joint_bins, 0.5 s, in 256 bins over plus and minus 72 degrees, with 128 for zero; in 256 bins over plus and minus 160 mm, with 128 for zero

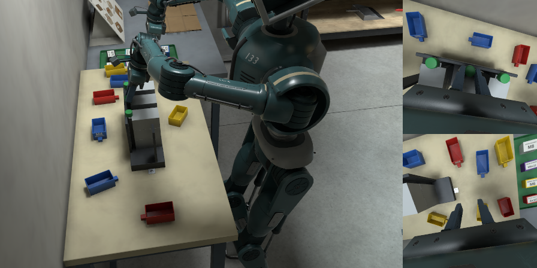R joints 111 94 -105 119 -94 83 26, 380 -427 1083, 26 0 -97, 0 -100 0, 36. L joints 100 -15 -102 70 82 -78 -93, 474 -158 1062, 37 0 -93, 0 -100 0, 22. Torso joints 479. Base. Camera 431 971 1875, -14 -73 -67, -98 18 0

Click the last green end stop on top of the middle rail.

128 128 128 128 128 128 128 83 129 129 129 129 129 127 128 80 128 128 128 128
